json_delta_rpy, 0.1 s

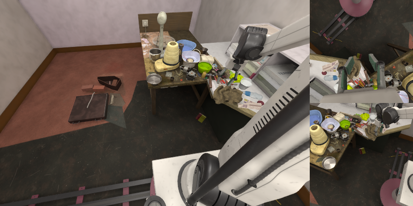R 490 -294 289, -7 4 -100, 49 87 0, 49. Camera 53 190 753, 59 -9 -80, -14 -99 0

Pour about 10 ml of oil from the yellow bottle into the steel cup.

{"arm": {"position": {"x": 14.9, "y": -5.2, "z": -7.0}, "rotation": {"roll": 1.6, "pitch": 1.4, "yaw": -6.7}}}
